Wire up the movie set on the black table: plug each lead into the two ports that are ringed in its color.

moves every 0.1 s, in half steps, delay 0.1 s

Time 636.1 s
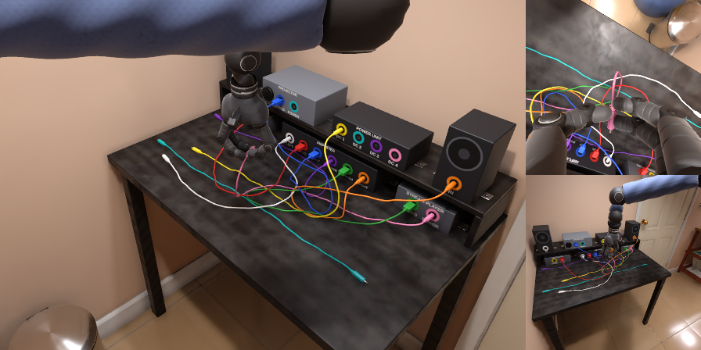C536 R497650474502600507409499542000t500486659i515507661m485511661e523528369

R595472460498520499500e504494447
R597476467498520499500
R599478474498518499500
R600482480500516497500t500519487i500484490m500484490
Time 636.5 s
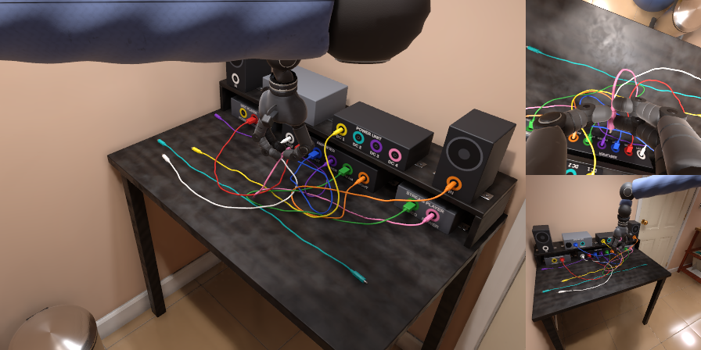C536 R519645467503600506416499555000t500486659i515507661m485511661e524526359

R602484484500516497500t500518488m500485491
R603486489500514500500
R605488493500514500500e500508513
R605492499500512497500t500519487m500484490e500510523
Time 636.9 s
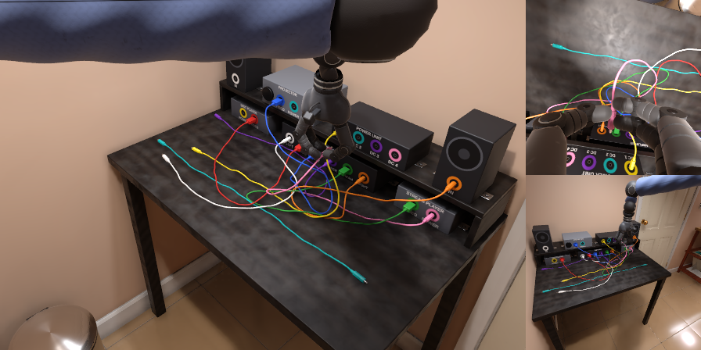C536 R540643465503600505422499563000t500486659i515507661m485511661e524525357

R603496505500510497500t500521485i500482488m500482489e500508536
R601504511497508500500t500523483i500480487m500480487e498514560
R595514522497506500500t500524482i500479486m500479487
R576530527497502500500
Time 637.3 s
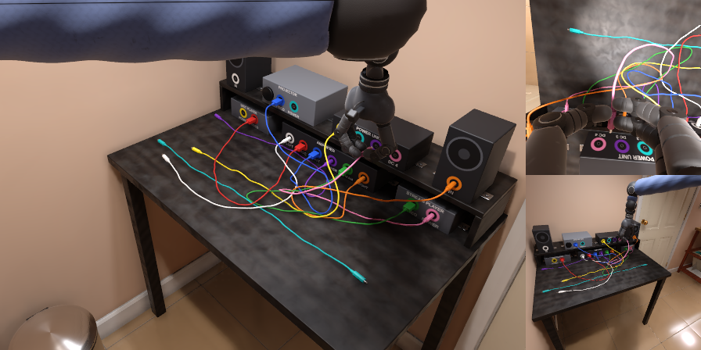C536 R566645468502600504427499569000t500486659i515507661m485511661e523528367

R552542521
R527540511
R508528503
R497514500
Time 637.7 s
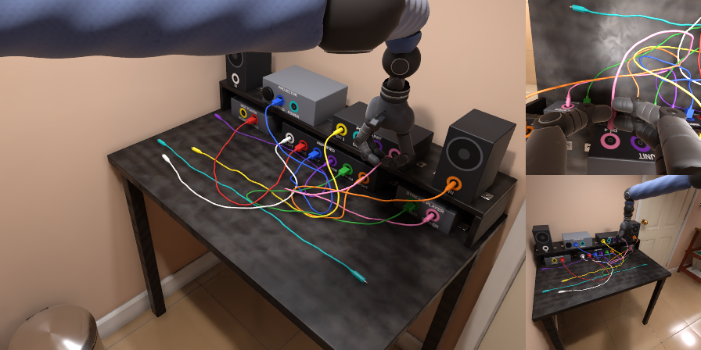C536 R574653471501600502428499569000t500486659i515507661m485511661e523530376

R498506499t500523483i500480487m500480487
R498502499t500520486i500483489m500483489
Rt500518488i500485491m500484491
hold
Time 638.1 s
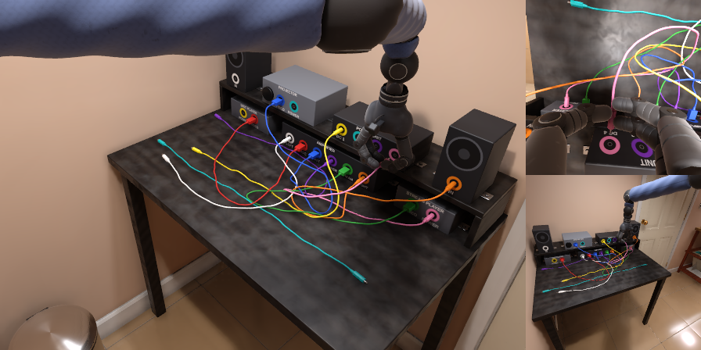C536 R574655471502600503427500569000t500486659i515507661m485511661e522531377

R497496498
hold
hold
R502496504
R508496509
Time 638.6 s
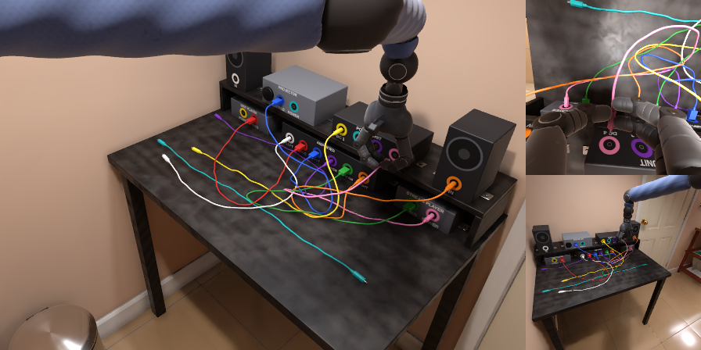C536 R574655472502600503427500569000t500486659i515507661m485511661e522531378

R511496511
R510494513498502499500
R509494512
R508494509
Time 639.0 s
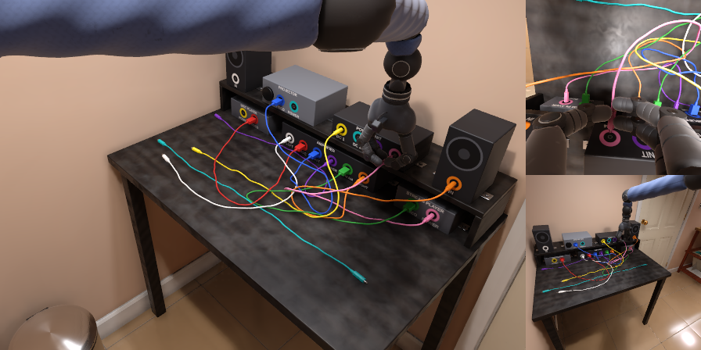C536 R577655475502600502428500569000t500486659i515507661m485511661e521532383

R506498505
R500500503
R500500500
R500500500
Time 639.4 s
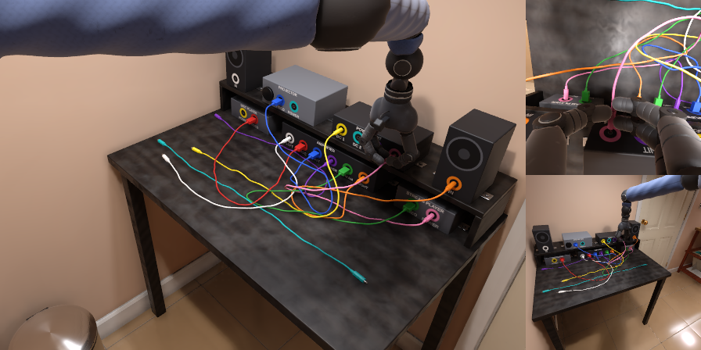C536 R578655476503600502428500570000t500486659i515507661m485511661e521533385

R500500500
hold
R498498499
R500496500
R502496501
